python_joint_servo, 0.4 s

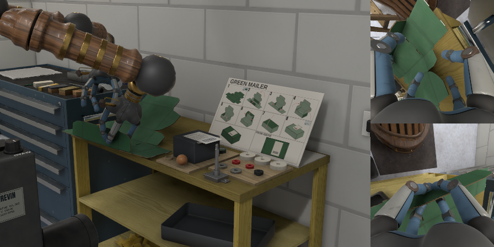R joints 35 68 -100 96 94 -70 12, 574 24 39, -29 40 -87, 71 70 9, 0, tips 0 -10 177, 13 -1 176, 0 10 178, -11 3 175. L joints -26 80 100 77 -83 -104 -135, 702 290 92, -27 -33 -90, -18 94 -29, 76, tips 0 45 179, 98 0 179, 0 -50 179, -75 0 179. Torso joints 402. Base. Camera -287 -1484 573, 60 75 -27, 78 -63 0
right.servo_j([0.605, 1.191, -1.744, 1.682, 1.644, -1.222, 0.218])
right.gripper.move(0.000)
right.move_thumb(0.000, -0.010, 0.177)
right.move_index(0.013, -0.001, 0.176)
right.move_middle(0.000, 0.010, 0.178)
right.move_ring(-0.011, 0.003, 0.175)
left.servo_j([-0.445, 1.393, 1.737, 1.336, -1.442, -1.808, -2.351])
left.gripper.move(0.076)
left.move_thumb(0.000, 0.045, 0.179)
left.move_index(0.098, 0.000, 0.179)
left.move_middle(0.000, -0.050, 0.179)
left.move_ring(-0.075, 0.000, 0.179)
torso.move(0.402)
base.move(0.000, 0.000, 0.000)

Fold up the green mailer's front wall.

right.servo_j([0.660, 1.200, -1.782, 1.809, 1.528, -1.153, 0.306])
right.move_thumb(-0.003, 0.015, 0.159)
right.move_index(-0.004, 0.004, 0.166)
right.move_middle(-0.001, -0.033, 0.138)
right.move_ring(0.022, 0.000, 0.149)
left.servo_j([-0.400, 1.438, 1.900, 1.210, -1.668, -1.809, -2.255])
left.move_thumb(0.000, 0.046, 0.179)
left.move_index(0.097, 0.000, 0.180)
left.move_ring(-0.075, 0.001, 0.179)
torso.move(0.399)
